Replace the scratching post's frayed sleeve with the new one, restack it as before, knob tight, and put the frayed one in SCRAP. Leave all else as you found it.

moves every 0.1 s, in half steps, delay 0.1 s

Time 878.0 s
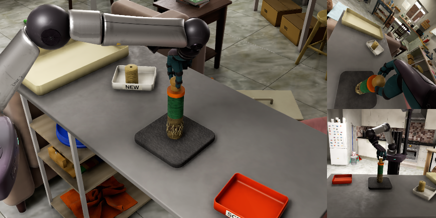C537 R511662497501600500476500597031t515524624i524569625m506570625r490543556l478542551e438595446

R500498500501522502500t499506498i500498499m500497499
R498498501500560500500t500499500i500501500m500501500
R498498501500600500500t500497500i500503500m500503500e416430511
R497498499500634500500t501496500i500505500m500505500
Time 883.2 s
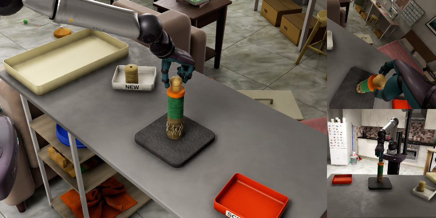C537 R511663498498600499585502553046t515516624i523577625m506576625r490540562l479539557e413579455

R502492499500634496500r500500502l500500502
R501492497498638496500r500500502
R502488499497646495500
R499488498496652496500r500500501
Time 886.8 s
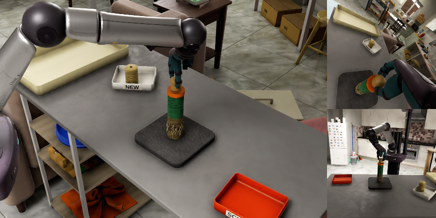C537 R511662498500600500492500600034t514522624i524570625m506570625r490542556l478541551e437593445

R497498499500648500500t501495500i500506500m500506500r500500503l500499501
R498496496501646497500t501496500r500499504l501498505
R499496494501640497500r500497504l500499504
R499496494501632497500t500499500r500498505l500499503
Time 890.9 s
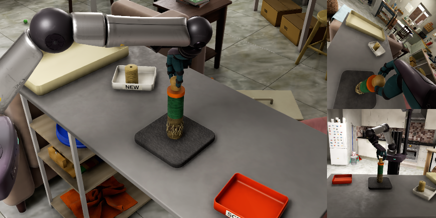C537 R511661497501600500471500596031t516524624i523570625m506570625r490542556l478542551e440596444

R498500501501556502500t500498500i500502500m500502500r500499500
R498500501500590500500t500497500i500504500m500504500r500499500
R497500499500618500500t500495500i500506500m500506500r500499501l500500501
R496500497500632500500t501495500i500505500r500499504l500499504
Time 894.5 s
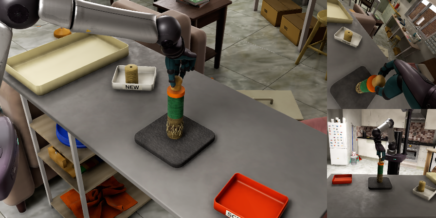C537 R511661498500600497530502595031t515524624i523569625m506570624r490541557l478542551e423583447

R500494496505392502500
R498494496504434503500
R498494496504468503500
hold
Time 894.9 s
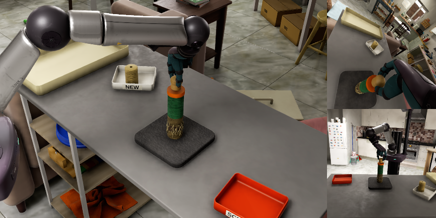C537 R511661498501600499475501597031t515524624i523569625m507570625r490543556l478542551e438595444

hold
hold
hold
R497484499500500500500
R497474499500506500500
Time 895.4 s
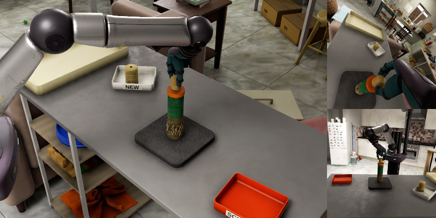C537 R511661498500600500471500596031t514524624i523569625m507570625r490543556l478542551e440597444

R497472499500536500500
R497482499500572500500e434438502
R496490497500602500500
R498496496499620498500
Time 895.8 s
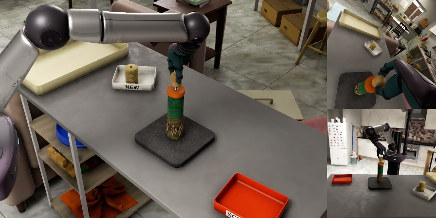C537 R511658498500600500484500599031t514524624i523569625m507570625r490543556l478542551e437593444

R497496495499626498500
R500498496499628498500
R497498495501628497500
R498498496501628497500
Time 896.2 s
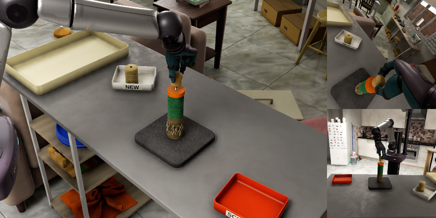C537 R511657498499600499546501589031t514524624i523569625m507570625r490543556l478542551e421581447

R498498496501626497500
R497492499501622497500
R490476503500598496500
R474460506500570496500
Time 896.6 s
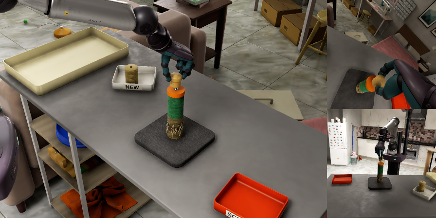C537 R511658498498600500591501541031t514524624i523569625m507570625r490543556l478542551e408578458

R438460515498550496500e419494547
R402474524499542498500
R373498532497544499500
R361522536498546501500
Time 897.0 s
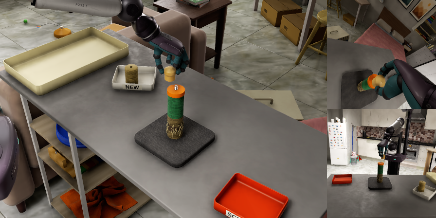C537 R504653500500600501600500509031t514524624i523569625m507570625r490543556l478542551e396577467

R368554532498548501500
R382582528498550501500
R400608523498550501500
R416624520500548500500
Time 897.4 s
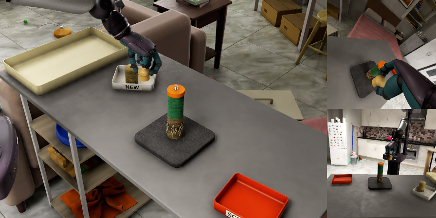C537 R484659505500600501599500484031t514524624i523569625m507570625r490543556l478542551e381577472

R428634516499546498500
R437640513499544498500
R443644511500544500500
R449646510500544500500
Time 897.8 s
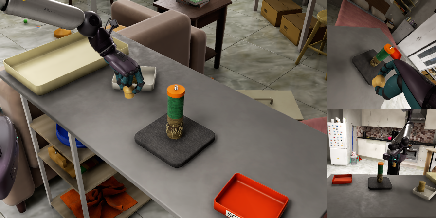C537 R473679509500600500592500460031t514524624i523569625m507570625r490543556l478542551e373586486

R458644505500542500500
R469638504500540500500
R480616501500532500500
R488590499501522502500
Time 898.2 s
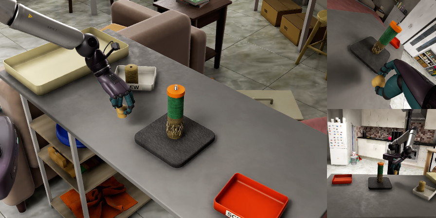C537 R466701511500600500581500441031t514524624i523569625m507570625r490543556l478542551e372601500

R495556498500512500500
hold
R499510498500502500500
hold
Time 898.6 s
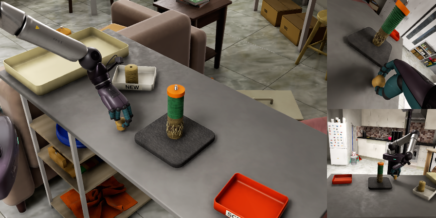C537 R464713511500600500574500433031t514524624i523569625m507570625r490543556l478542551e373609506

hold
hold
R498500496
R498504496
R499508498
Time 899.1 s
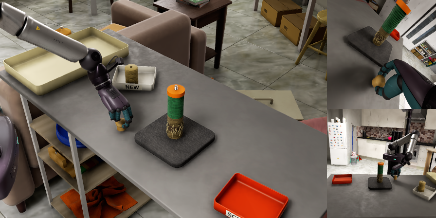C537 R465713511500600500574500433031t514524624i523569625m507570625r490543556l478542551e374609507

R499512498
R499512498
R499514498
R499510498
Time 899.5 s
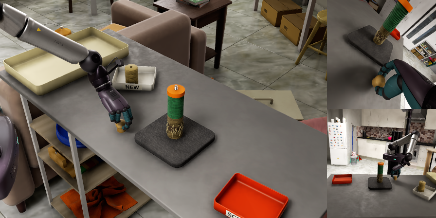C537 R465715511500600500574500433031t514524624i523569625m507570625r490543556l478542551e374610507

R499498498
hold
hold
hold
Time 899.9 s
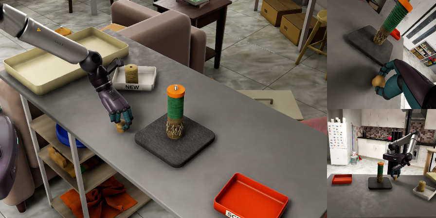C537 R465715511500600500574500433031t514524624i523569625m507570625r490543556l478542551e374610507

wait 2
R497498499t501511498i500495499m499495499
R497496499t500503500i500499500m500499500
R497492499t500498500i500502500m500501500
R498484496t500497500i500504500m501504500
R498468496t500493500i500507500m500507500r500500501l500500501
R500446496502502499500t501490500i500509500m500510500r500498504
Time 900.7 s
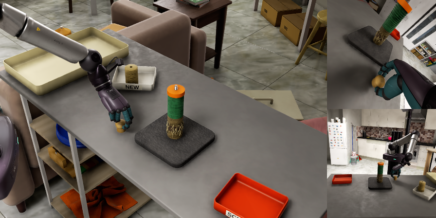C537 R464714511500600500574500433037t514521624i524573625m507573625r490543556l478542551e374610507

R504416496502504499500t501492500i500507500m500506500r500499503l501498505
R511390495503506496500t501496500r500498506l500499503
R522374491503508496500t500490500i500510500m500509500l501497504
R534366488504508496500t500491500r500500504l501498503
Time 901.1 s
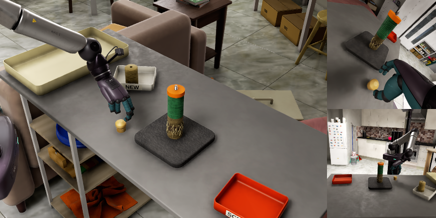C537 R465702511501600501573500432053t515512625i524581625m507581625r490541561l478540555e372604503

R546366484504508496500r500500502l501499503
R553366480504508496500r500500502
R561368479504508496500r500500502
R569372477504508496500l500501501
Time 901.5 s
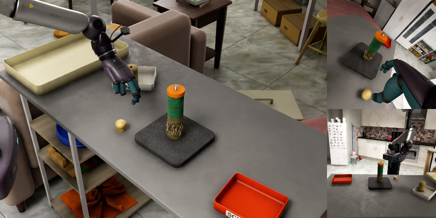C537 R472681509503600503570500429070t515504625i524589625m507589625r490540565l479539558e373595496

R581384473504510496500
R594398469504510496500
R609422464504510496500
R622446462504508496500
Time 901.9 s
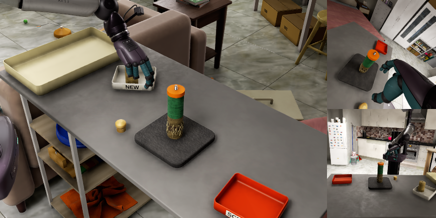C537 R485664505505600505566500425071t515504624i524589625m507590625r490541566l479539559e379591492

R627472459504508496500
R625490460504508496500
R601512465504508496500
R571528476503506496500
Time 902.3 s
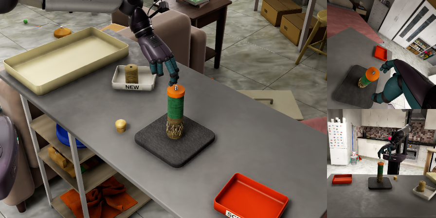C537 R504659500508599507563500422071t515504624i524589625m507590625r490541566l479539559e394594492

R538532486503504496500
R517528494
hold
R500508496
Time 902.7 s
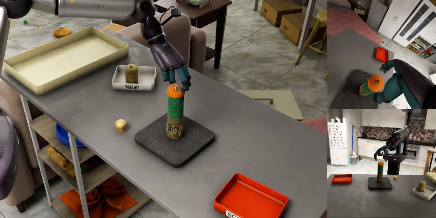C537 R511664498509599508561500421071t515504624i524589625m507590625r490541566l479539559e402598493

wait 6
R498500496
hold
hold
hold
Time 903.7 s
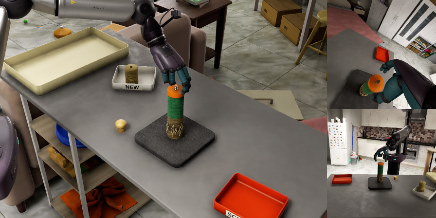C537 R511665497509599508561500421071t515504624i524589625m507590625r490541566l479539559e402598494

R498508496
R500518496
R500524496
R500526496t500505500i500494500m500494500
R498520496t500511500i500488500m500488500
